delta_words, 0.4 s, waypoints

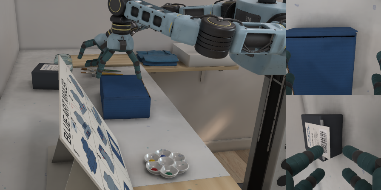R -218 369 1259, -76 65 -4, 65 76 3, 25, tips 19 -21 131, 19 20 131, -19 20 131, -19 -21 131. L -63 336 999, -3 100 0, -99 -3 -15, 112, tips 18 67 131, 19 -66 131, -19 -66 131, -19 66 131. Base. Camera 486, 2 38 92, 100 -5 0

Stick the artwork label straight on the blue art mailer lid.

R left 15 down 13 open 1t500500500i500500500m500500500r500500500 L right 0 tipleft 1 close 24t500485500i500515500m500515500r500486500 B500500500
